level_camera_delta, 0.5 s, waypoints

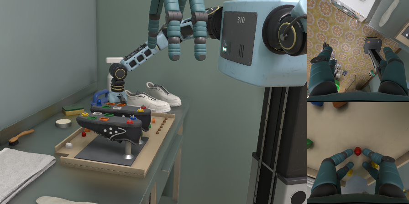R -155 484 1364, -4 100 8, -91 0 -42, 21, tips 18 -19 131, 19 19 131, -19 19 131, -19 -19 131. L 33 51 486, 0 100 0, -23 0 97, 112, tips 19 66 131, 19 -66 131, -19 -66 131, -19 66 131. Base. Camera 1413, 1 28 96, 100 -3 0

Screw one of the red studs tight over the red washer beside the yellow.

R500501500500500500479t500510498i500486496m500485496r500515496 L500500500 B500500500
